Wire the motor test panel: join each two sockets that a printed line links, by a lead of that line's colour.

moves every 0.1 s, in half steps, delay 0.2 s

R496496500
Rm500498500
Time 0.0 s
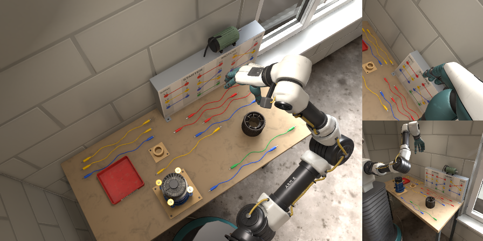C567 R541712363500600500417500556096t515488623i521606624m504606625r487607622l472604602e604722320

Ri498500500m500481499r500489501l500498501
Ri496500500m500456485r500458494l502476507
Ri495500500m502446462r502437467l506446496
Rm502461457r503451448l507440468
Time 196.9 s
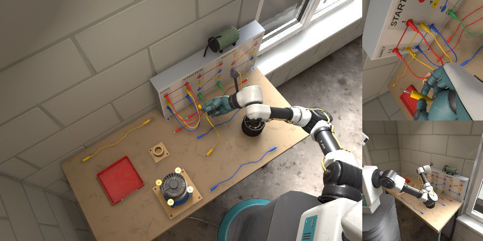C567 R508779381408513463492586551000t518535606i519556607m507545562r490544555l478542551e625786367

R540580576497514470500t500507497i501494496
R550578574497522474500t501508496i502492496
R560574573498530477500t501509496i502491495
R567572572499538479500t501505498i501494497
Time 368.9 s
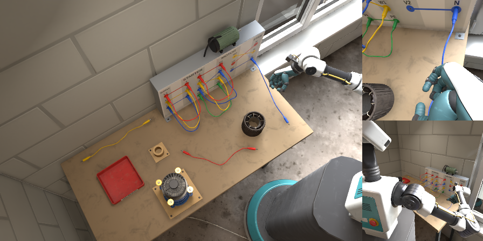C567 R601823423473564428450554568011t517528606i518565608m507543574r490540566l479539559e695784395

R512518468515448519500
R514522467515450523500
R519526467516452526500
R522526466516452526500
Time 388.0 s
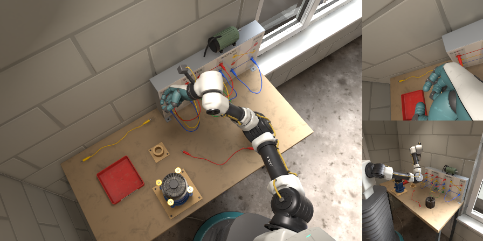C567 R468743365429546446474553580011t518529606i517566607m506543575r490541566l479539560e559770352

B524530505
B517521504
B509511502
B504506501
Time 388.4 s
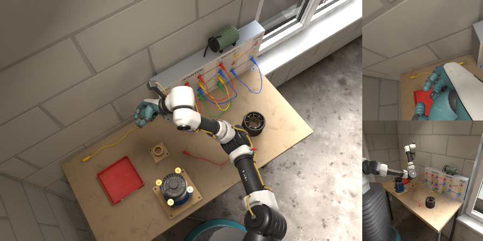C567 R447743352431546445472553580011t518529606i517566607m506543575r490541566l479539560e540769342

B507508502
B515517503
B525527505
B532536506
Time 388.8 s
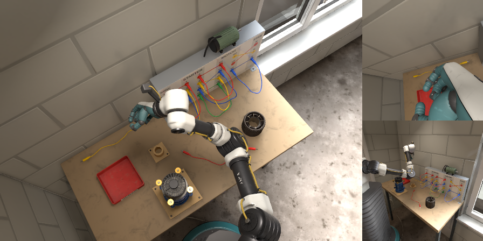C567 R444742350431546444471554579011t518529606i517566607m506543575r490541566l479539560e535769339

B538543507
B542547508
B544549509
B543548509
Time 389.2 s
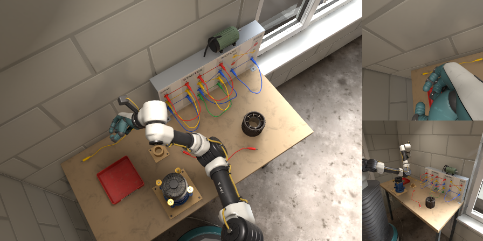C567 R423743338432546443470554579011t518529606i517566607m506543575r490541566l479539560e512771329

B541547508
B537542507
B533537507
B527530506
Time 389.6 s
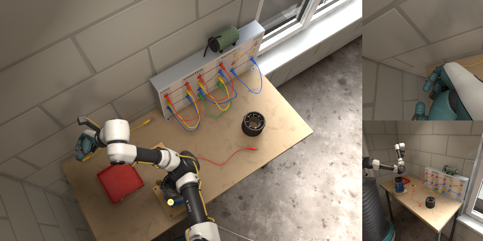C567 R396743322433546441468554578011t518529606i517566607m506543575r490541566l479539560e487770316

B520522504
B511512502
hold
hold
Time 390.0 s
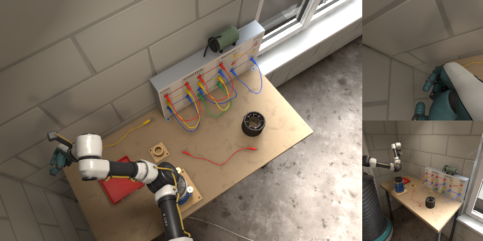C567 R378743311434546440467554578011t518529606i517566607m506543575r490541566l479539560e471769307

hold
hold
hold
hold
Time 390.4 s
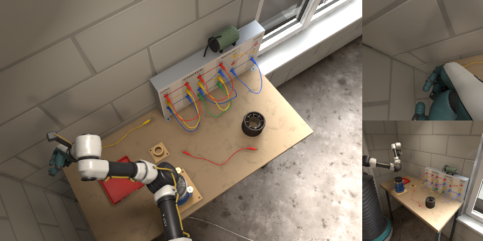C567 R379742312434546440467554578011t518529606i517566607m506543575r490541566l479539560e470769307

hold
hold
hold
hold
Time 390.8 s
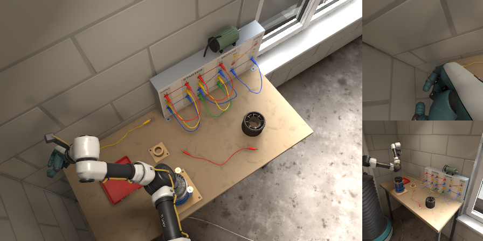C567 R377743310434546440467553578011t518529606i517566607m506543575r490541566l479539560e468770306

R497508501502500496500
R490522506505500494500
R481544520508500488500
R476564530512502486500
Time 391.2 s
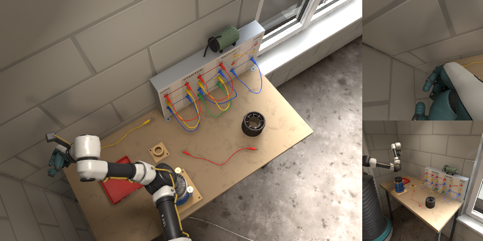C567 R377743311435547440467553578011t518529606i517566607m506543575r490541566l479539560e468770306

R469584540514502480500
R467596544518502478500
R466600546519502476500
R468602546519502476500
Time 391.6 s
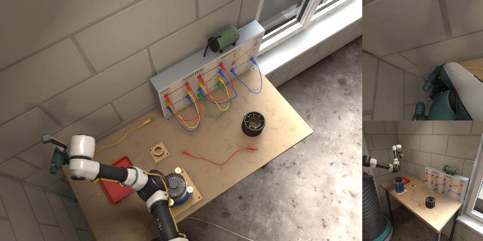C567 R373757318439557445473551582011t518529606i517566607m506543575r490541566l479539560e459776300

R471602544522502479500
R477604542524500483500
R486606540527498487500
R494610539528498489500
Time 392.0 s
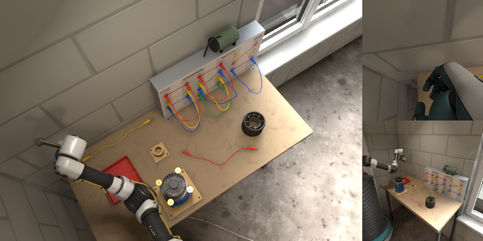C567 R366779328450573453481543588011t518529606i517566607m506543575r490541566l479539560e448783291

R499612538530498493500
R501610534531496496500
R503612535531494496500
R501610534531494496500
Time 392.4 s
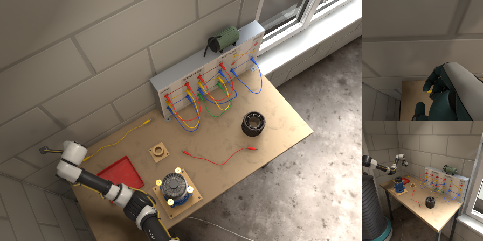C567 R364802337457584467482528594011t518529606i517566607m506543575r490541566l479539560e448790284

R504606533529496496500
R505600530525496499500
R509588527519496503500
R512578521513496506500
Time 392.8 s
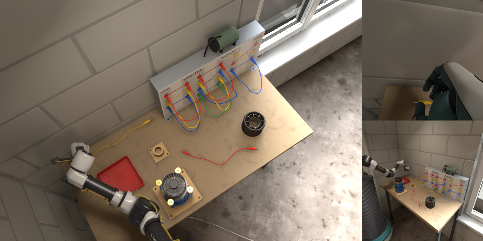C567 R365826345462591483478509597011t518529606i517566607m506543575r490541566l479539560e451797279

R513562518504496509500
R514548512500496509500
R510530507500498509500
R505518503
